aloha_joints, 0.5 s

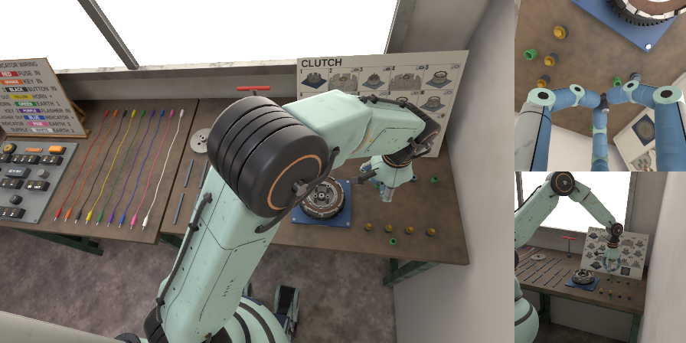R joints 44 30 95 9 48 -50, 362 -368 101, 1 -1 -100, 100 1 1, 12, tips 0 -9 132, 15 8 133, -14 7 133. Torso joints 236. Base. Camera 21 -212 810, 45 23 -87, 15 -97 -18
[0.771, 0.522, 1.662, 0.155, 0.831, -0.877, 0.08, 0.000, -0.009, 0.132, 0.015, 0.008, 0.133, -0.014, 0.007, 0.133, 0.236, 0.000, 0.000, 0.000]

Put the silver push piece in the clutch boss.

[0.609, 0.310, 2.001, 0.153, 0.698, -0.705, 0.00, 0.000, -0.006, 0.130, 0.009, 0.005, 0.129, -0.008, 0.005, 0.129, 0.236, 0.000, 0.000, 0.000]
